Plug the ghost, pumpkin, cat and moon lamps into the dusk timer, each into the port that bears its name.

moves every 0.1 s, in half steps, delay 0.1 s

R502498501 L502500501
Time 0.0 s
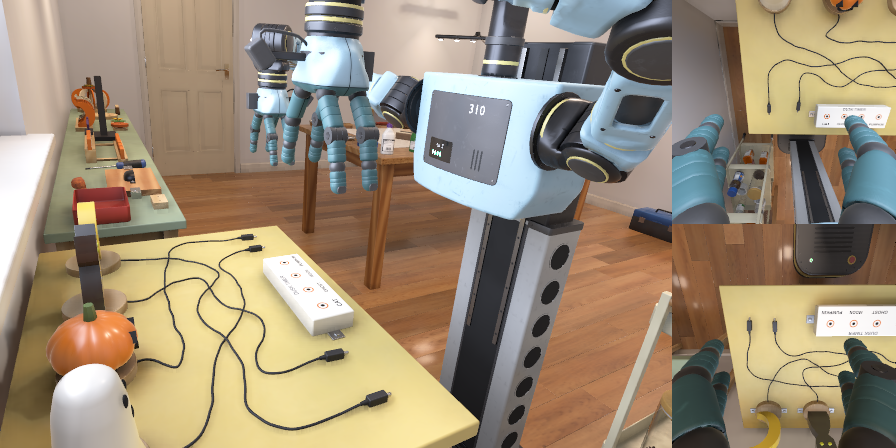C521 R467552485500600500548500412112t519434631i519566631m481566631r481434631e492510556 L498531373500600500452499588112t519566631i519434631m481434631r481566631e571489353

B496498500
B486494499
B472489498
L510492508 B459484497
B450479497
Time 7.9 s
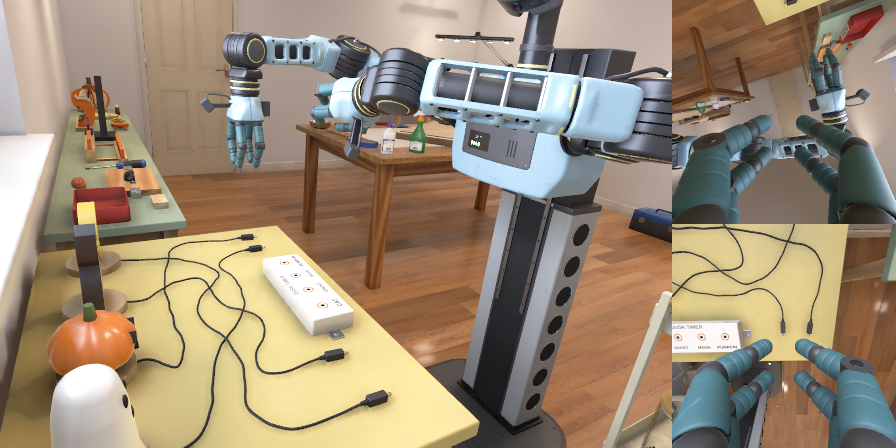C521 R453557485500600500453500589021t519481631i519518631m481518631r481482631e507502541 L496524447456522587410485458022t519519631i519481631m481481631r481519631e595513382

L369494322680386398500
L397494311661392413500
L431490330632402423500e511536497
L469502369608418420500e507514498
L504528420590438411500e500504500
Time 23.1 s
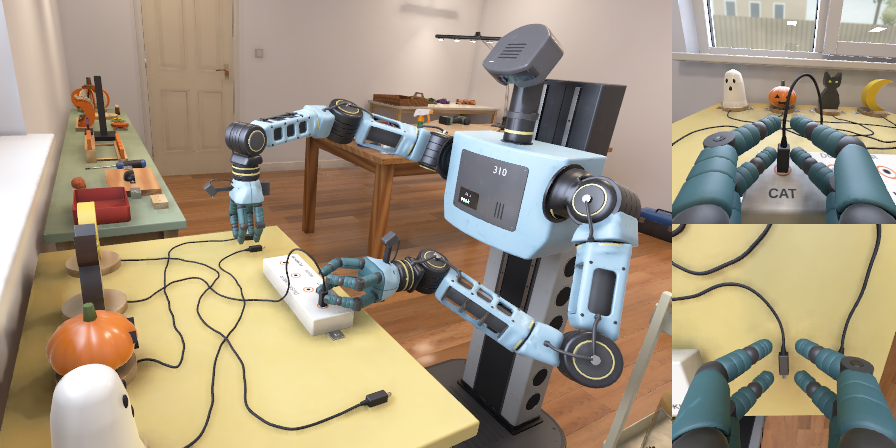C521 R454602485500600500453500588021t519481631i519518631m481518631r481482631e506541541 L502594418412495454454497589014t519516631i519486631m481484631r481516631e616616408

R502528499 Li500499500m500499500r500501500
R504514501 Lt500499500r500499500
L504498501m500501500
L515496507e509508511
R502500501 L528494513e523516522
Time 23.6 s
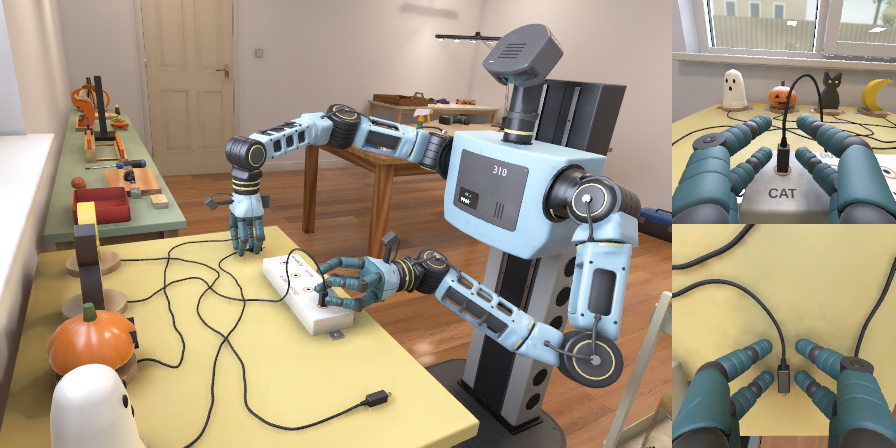C521 R454609485500600500453500588021t519481631i519518631m481518631r481482631e505544541 L502594418412495454454496589022t519519631i519481631m481480631r481520631e616616408

L542486519
Rm500501500 L547480523
Ri500501500 L536482517
L520490510
hold
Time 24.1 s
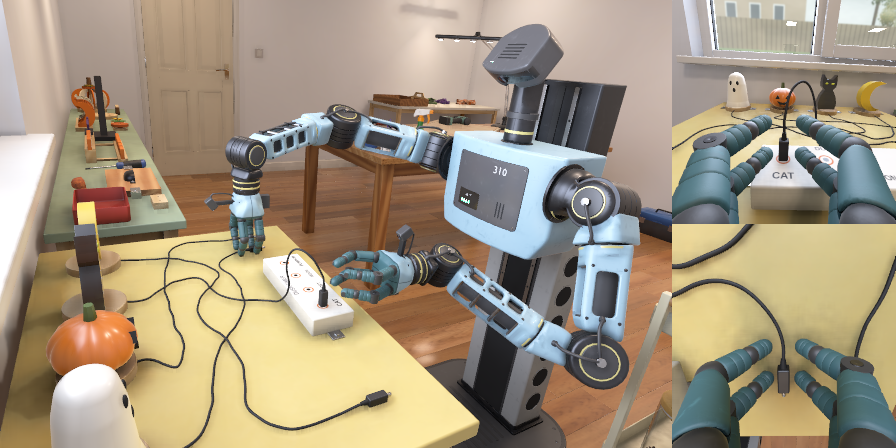C521 R454609485500600500453500588021t519481631i519519631m481519631r481482631e505544541 L509592421411495454454496589022t519519631i519481631m481481631r481519631e621618411

Rr500499500
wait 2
Rt500504500i500495500m500495500r500505500
hold
Rt500504500i500495500m500495500r500505500
Rt500504500i500495500m500495500r500505500
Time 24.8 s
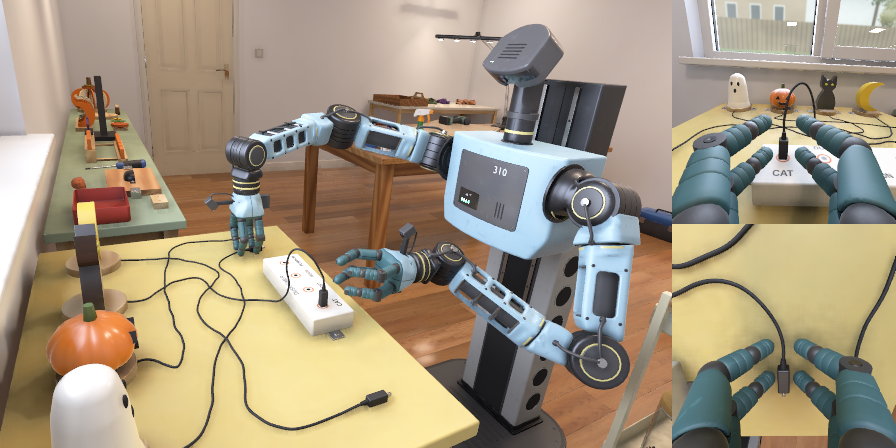C521 R454609485500600500453500588018t519483631i519517631m481517631r481483631e505544541 L510592422412495454454497589022t519519631i519481631m481481631r481519631e622619411

Rt500504500i500495500m500495500r500505500
Rt500504500i500495500m500495500r500505500
Rt500504500i500495500m500500499r500500499
Rt500504500i500495500m500500499r500500499
Rt500504500i500495500
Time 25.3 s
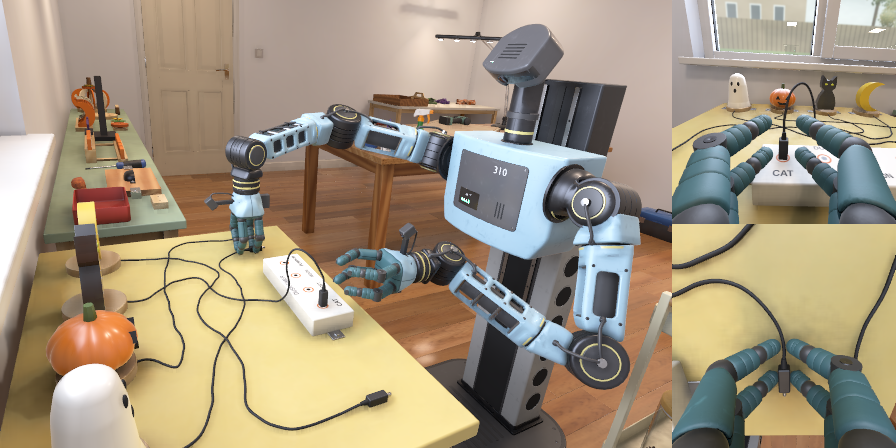C521 R454608485500600500453500588003t519490631i519509631m481513632r481487632e505544541 L510592422412495454454496589022t519519631i519481631m481481631r481519631e622619411

Rt500504500i500495500
Rt500505500i500494500
Rt500506500i500494499
Rt500507499i500493499
Rt500510495i500485493m500488496r500512496
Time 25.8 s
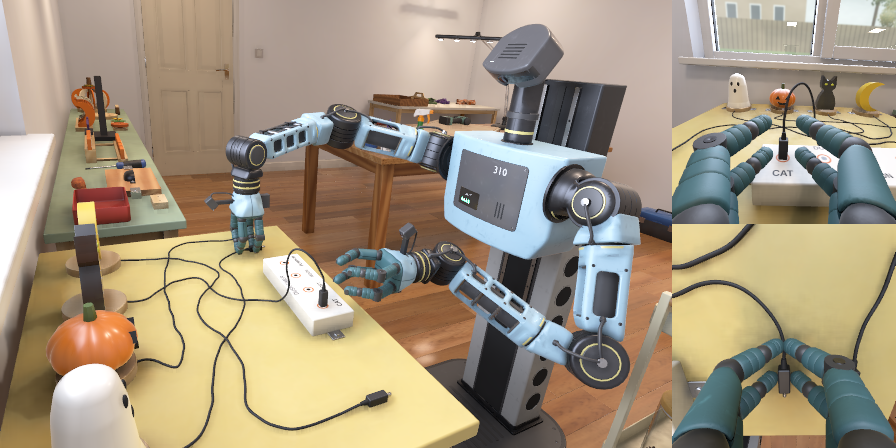C521 R454608485500600500453500588000t519493632i519507632m481514631r481486631e505544541 L510591422412495454454497589022t519519631i519481631m481481631r481519631e622619411

Rt500525484i500463474m500466480r500534480
Rt500536470i500451449m500453458r500547458
Rt500538466i500449441m500451450r500549450
Rt500537467
R502496501t500535469m500452451
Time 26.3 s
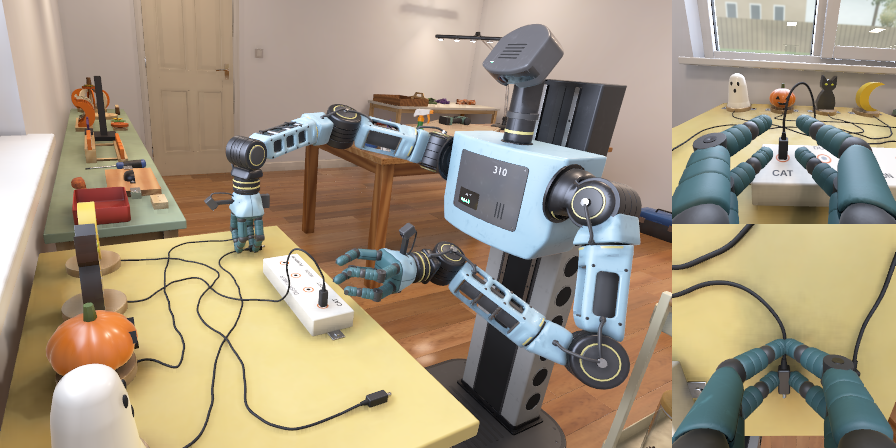C521 R454608485500600500453500588000t519497630i519506632m481511630r481489631e505544541 L510592422412495454454497589022t519519631i519481631m481481631r481519631e622619411

R502488501
R502474501499500504500
R504458501494500513500e505468525
R504446501489500522500
R506442502485500529500
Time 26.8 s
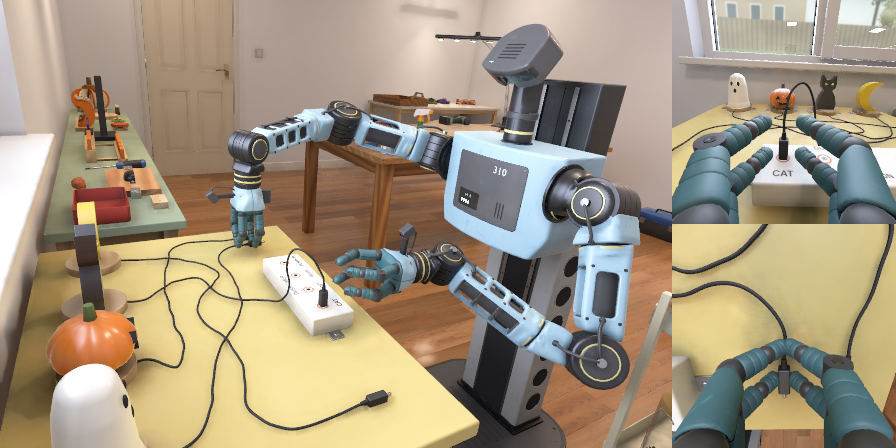C521 R454604485496600498453500588000t519497630i519506632m481511630r481489631e506542543 L510592422412495454454496589022t519519631i519481631m481481631r481519631e622619411

R506444502482500530500
R506452502485500529500
R506466502488500519500
R504480499493500510500
hold
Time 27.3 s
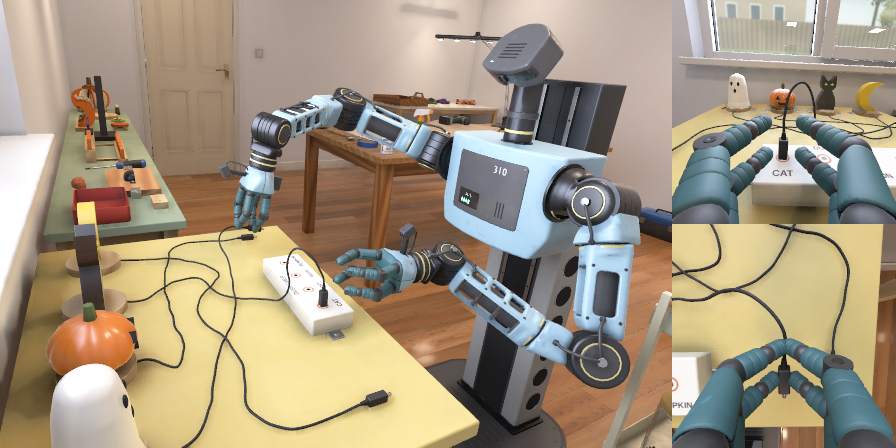C521 R454594485477597488453500588000t519497630i519506632m481511630r481489631e508534555 L510592422412495454454497589022t519519631i519481631m481481631r481519631e622618411

hold
hold
hold
R511494491496500511500 L507494490505500489500
R524490476491500522500 L513490477510500480500
R540482460484500533500e514474521 L520486462516500469500
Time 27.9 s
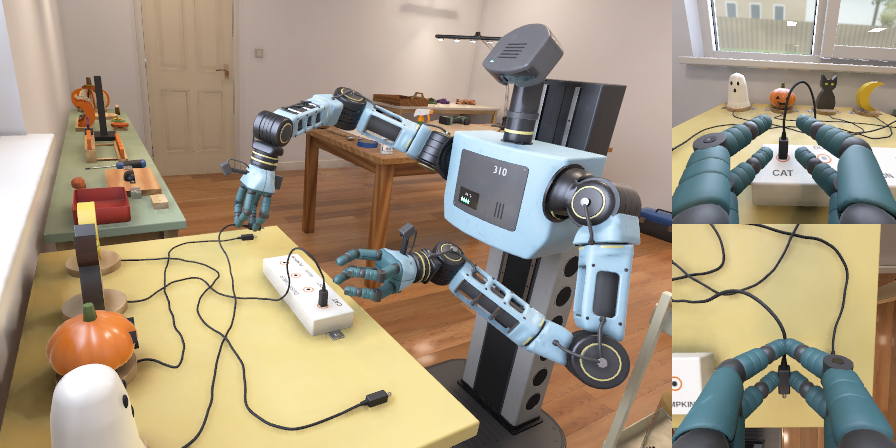C521 R454593484475596487453500588000t519497630i519506632m481511630r481489631e508533557 L510592421411496454454497589022t519519631i519481631m481481631r481519631e622618411

R549478448479500540500 L525484453520500462500
R554478439477500541500 L527482447521500458500e478476462
R557482438476500543500e501498502 L525482445522502456500
R557484436476500543500e494512494 L521486444522502456500
R558488432476498543500e476556490 L518488443522502456500
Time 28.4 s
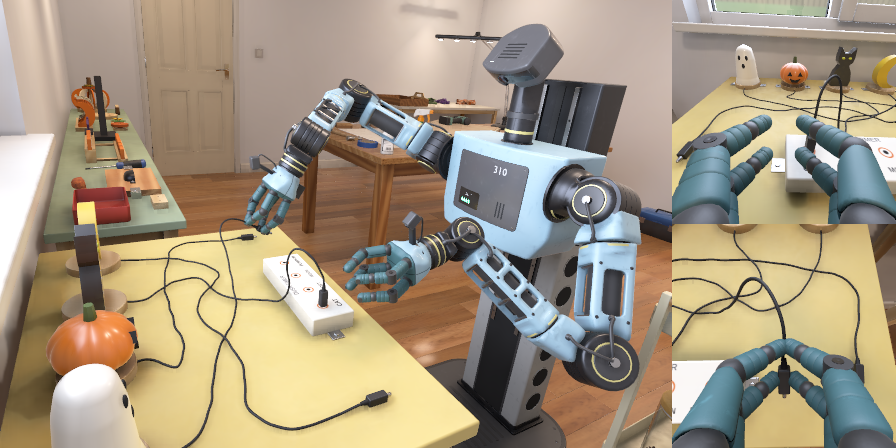C521 R463589474450583475454499589000t519497630i519506632m481511630r481489631e511528560 L515589412414526455453497588022t519519631i519481631m481481631r481519631e619614405

R558488432476498543500e460618488 L513490443522500456500
R553490435476498543500e456670480 L511492443520500456500
R547490441474502542500e469684465 L507496442522500456500e460478486
R547494443474502544500e488668450 L504496440522502456500e446462479
R549498442474502544500e504646439 L502498440522502456500
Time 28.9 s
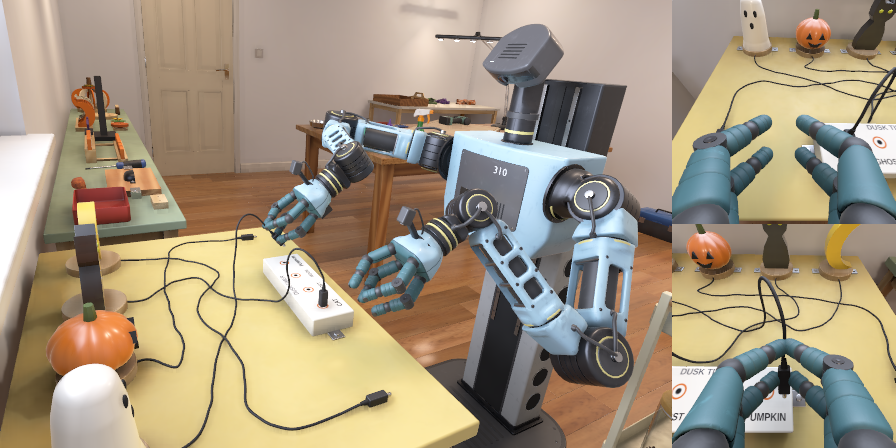C521 R473587460430561463452498588000t519497630i519506632m481511630r481489630e504552556 L518588400426555461453498588022t519519631i519481631m481481631r481519631e610608399

R552504439476502545500e516632434 L498500439522500456500
R551506436476502545500e526618430 L496502438522500456500
R553510435476502545500e536612430 L493504439522500456500e456432468
R553514435476502545500e546606432 L491504441520502456500e465420458
R553518435478500545500e557604438 L492504439519500458500e472410454
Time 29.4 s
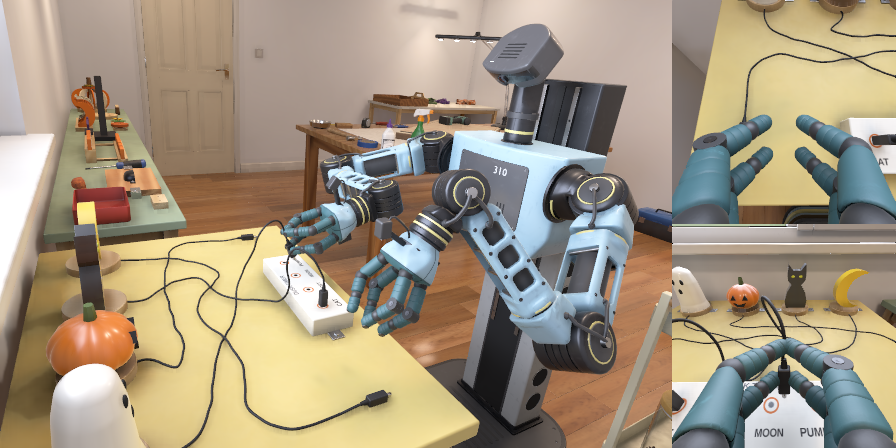C521 R484586445414526455454500589000t519497630i519506632m481511630r481489630e507579542 L517589386450583475453499588022t519519631i519481631m481481631r481519631e598598394

R547520441481500542500e561596445 L494504438519500458500e470408462
R541520450483500535500e562584456 L494504438521500458500e467406471
R533518462490500524500e552562466 L494504444521500458500e461404484
R526514470e540540472 L492502451521500458500e455404497
R515508484 L495502461517500464500e452412506
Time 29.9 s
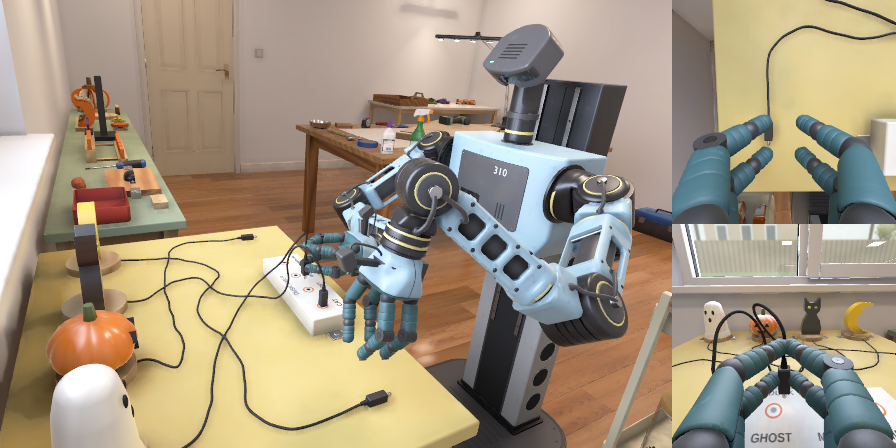C521 R493589433411496454454500589000t519497630i519506632m481511630r481489630e519597531 L516591373480597489454500589022t519519631i519481631m481481631r481519631e591578387

L497500470514500469500
R502502501500500500500 L499500483508500481500
L500498494
L500498500501500498500
hold
